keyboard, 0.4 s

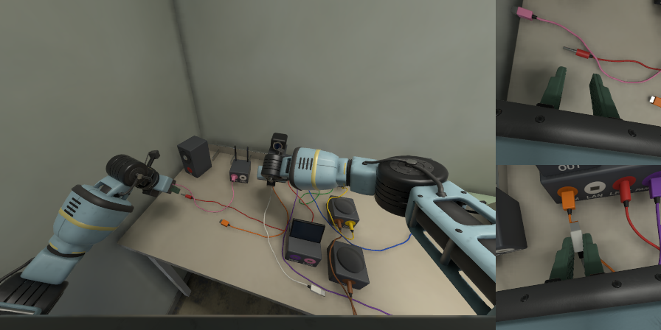R 104 516 516, 11 82 57, 98 0 -19, 14. L -289 477 421, 14 88 45, 96 -1 -29, 34. Base. Head 0 40. Camera 591, 0 64 76, 100 0 0

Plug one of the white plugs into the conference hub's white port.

R> d33 f20 w30 e4 x14
